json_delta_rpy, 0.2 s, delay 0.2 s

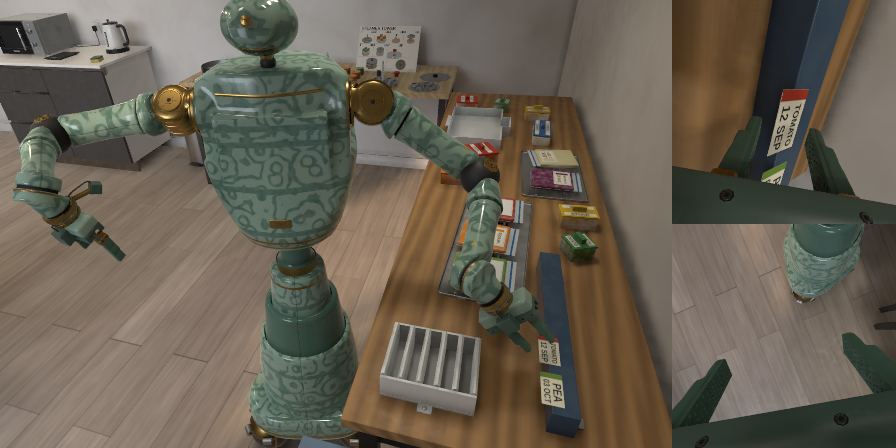R 294 -397 1094, -31 15 -94, 42 91 0, 110. L 441 576 941, 19 68 -71, 18 68 71, 44. Base. Camera 1122 224 1702, -83 -7 -55, -5 100 -6

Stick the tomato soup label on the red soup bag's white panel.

{"left": {"position": {"x": 0.5, "y": 0.9, "z": -0.3}}}
